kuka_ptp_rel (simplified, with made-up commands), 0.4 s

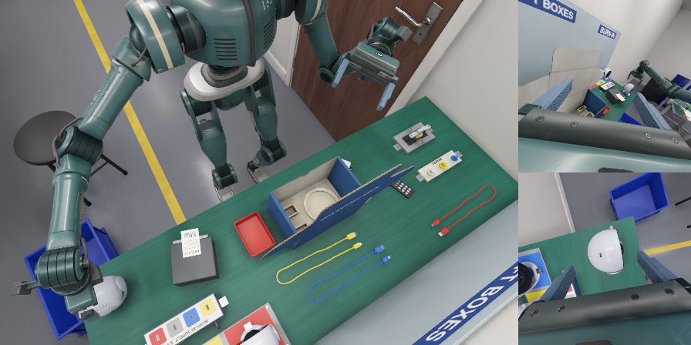R joints 42 59 -19 67 -139 100 77, 458 -627 163, 0 -29 -96, -100 3 -1, 110. L joints 17 20 13 135 -99 78 -11, 415 145 377, 53 -84 -11, -83 -54 16, 110. Torso joints 437. Base. Camera 692 -306 897, -37 24 -90, 51 86 2

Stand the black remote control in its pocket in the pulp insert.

R: PTP_REL {A1 -0.97, A2 -0.84, A3 -0.30, A4 -1.07, A5 -0.39, A6 -1.56, A7 1.00}
